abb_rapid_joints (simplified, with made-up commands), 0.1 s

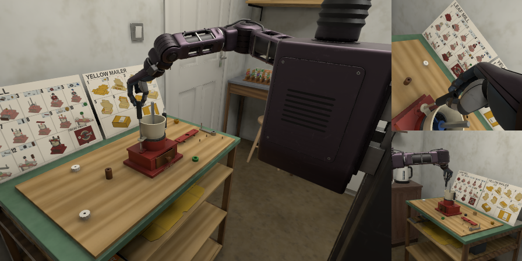R joints 101 26 -102 97 65 -60 59, 565 3 269, 3 -2 -100, 93 36 2, 9, tips 14 27 104, 21 47 105, 6 48 105, -9 34 50, -18 35 43. Torso joints 720. Base. Camera -35 441 523, 57 -70 -43, -76 -65 5
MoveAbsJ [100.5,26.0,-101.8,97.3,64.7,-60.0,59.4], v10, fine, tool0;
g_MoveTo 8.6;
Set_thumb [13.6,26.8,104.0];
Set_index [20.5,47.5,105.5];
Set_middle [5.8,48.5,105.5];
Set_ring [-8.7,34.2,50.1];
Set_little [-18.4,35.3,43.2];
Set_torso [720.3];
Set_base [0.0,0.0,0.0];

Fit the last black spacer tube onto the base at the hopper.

MoveAbsJ [100.1,26.1,-102.0,97.5,64.1,-59.8,59.7], v40, fine, tool0;
g_MoveTo 0.0;
Set_thumb [14.3,37.5,101.1];
Set_index [19.1,41.7,103.3];
Set_middle [4.9,42.9,102.6];
Set_ring [-8.8,34.2,50.3];
Set_little [-18.0,34.9,43.2];
Set_base [0.0,-0.2,0.0];
